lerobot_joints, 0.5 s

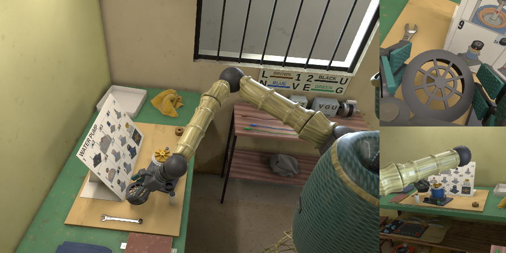R joints 100 30 69 111 43 61 87, 824 22 101, 71 15 -69, 21 -98 0, 90. Torso joints 628. Base. Camera 474 679 1065, 16 -75 -65, -97 -24 5
{"j1.pos": 100.0, "j2.pos": 30.4, "j3.pos": 69.3, "j4.pos": 110.7, "j5.pos": 43.4, "j6.pos": 60.7, "j7.pos": 86.7, "grip.pos": 81, "t1.pos": 628.0, "forward.pos": 0.0, "left.pos": 0.0, "turn_left.pos": 0.0}

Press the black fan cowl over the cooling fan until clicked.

{"j1.pos": 108.0, "j2.pos": 38.8, "j3.pos": 71.3, "j4.pos": 115.3, "j5.pos": 54.0, "j6.pos": 60.3, "j7.pos": 77.7, "grip.pos": 73, "t1.pos": 627.7, "forward.pos": 0.1, "left.pos": 0.0, "turn_left.pos": 0.0}
